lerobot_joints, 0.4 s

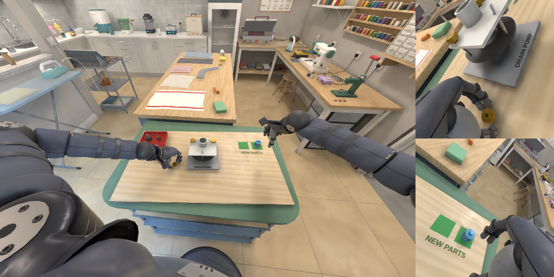R joints 81 25 -90 79 -124 58 -132, 666 -67 163, 0 0 -100, 97 26 0, 59, tips 14 9 124, 24 84 126, 6 83 125, -10 40 66, -21 39 59. L joints 81 78 -122 113 31 -25 57, 444 350 28, 0 0 -100, -96 27 0, 34, tips 15 -22 124, 24 -72 126, 6 -72 125, -10 -40 66, -21 -39 59. Torso joints 793. Base. Head 22 46. Camera 125 30 646, 65 26 -72, 38 -93 0
{"right_j1.pos": 81.4, "right_j2.pos": 25.3, "right_j3.pos": -90.0, "right_j4.pos": 79.3, "right_j5.pos": -123.6, "right_j6.pos": 57.6, "right_j7.pos": -131.8, "right_grip.pos": 62, "right_thumb_x.pos": 14.5, "right_thumb_y.pos": 9.5, "right_thumb_z.pos": 124.5, "right_index_x.pos": 23.7, "right_index_y.pos": 84.0, "right_index_z.pos": 125.7, "right_middle_x.pos": 6.3, "right_middle_y.pos": 83.3, "right_middle_z.pos": 125.4, "right_ring_x.pos": -9.8, "right_ring_y.pos": 40.4, "right_ring_z.pos": 65.9, "right_little_x.pos": -21.1, "right_little_y.pos": 39.3, "right_little_z.pos": 59.2, "left_j1.pos": 81.3, "left_j2.pos": 78.2, "left_j3.pos": -122.0, "left_j4.pos": 113.1, "left_j5.pos": 31.1, "left_j6.pos": -25.2, "left_j7.pos": 57.1, "left_grip.pos": 36, "left_thumb_x.pos": 14.8, "left_thumb_y.pos": -22.3, "left_thumb_z.pos": 124.3, "left_index_x.pos": 24.1, "left_index_y.pos": -71.6, "left_index_z.pos": 125.7, "left_middle_x.pos": 6.0, "left_middle_y.pos": -71.6, "left_middle_z.pos": 125.2, "left_ring_x.pos": -9.8, "left_ring_y.pos": -40.0, "left_ring_z.pos": 66.0, "left_little_x.pos": -21.5, "left_little_y.pos": -38.8, "left_little_z.pos": 59.5, "t1.pos": 793.3, "forward.pos": 0.0, "left.pos": 0.0, "turn_left.pos": 0.0, "pan.pos": 22.1, "tilt.pos": 45.8}

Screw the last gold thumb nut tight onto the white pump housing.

{"right_j1.pos": 81.4, "right_j2.pos": 25.3, "right_j3.pos": -90.0, "right_j4.pos": 79.3, "right_j5.pos": -123.6, "right_j6.pos": 57.6, "right_j7.pos": -131.8, "right_grip.pos": 61, "right_thumb_x.pos": 14.5, "right_thumb_y.pos": 9.4, "right_thumb_z.pos": 124.5, "right_index_x.pos": 23.7, "right_index_y.pos": 84.2, "right_index_z.pos": 125.7, "right_middle_x.pos": 6.3, "right_middle_y.pos": 83.9, "right_middle_z.pos": 125.5, "right_ring_x.pos": -9.8, "right_ring_y.pos": 40.4, "right_ring_z.pos": 66.0, "right_little_x.pos": -20.8, "right_little_y.pos": 39.4, "right_little_z.pos": 59.3, "left_j1.pos": 81.3, "left_j2.pos": 78.2, "left_j3.pos": -122.0, "left_j4.pos": 113.1, "left_j5.pos": 31.1, "left_j6.pos": -25.2, "left_j7.pos": 57.1, "left_grip.pos": 23, "left_thumb_x.pos": 14.8, "left_thumb_y.pos": -27.3, "left_thumb_z.pos": 124.3, "left_index_x.pos": 24.1, "left_index_y.pos": -63.7, "left_index_z.pos": 125.7, "left_middle_x.pos": 6.0, "left_middle_y.pos": -64.0, "left_middle_z.pos": 125.2, "left_ring_x.pos": -9.9, "left_ring_y.pos": -39.9, "left_ring_z.pos": 65.9, "left_little_x.pos": -21.3, "left_little_y.pos": -38.8, "left_little_z.pos": 59.5, "t1.pos": 793.3, "forward.pos": 0.0, "left.pos": 0.0, "turn_left.pos": 0.0, "pan.pos": 22.1, "tilt.pos": 45.8}
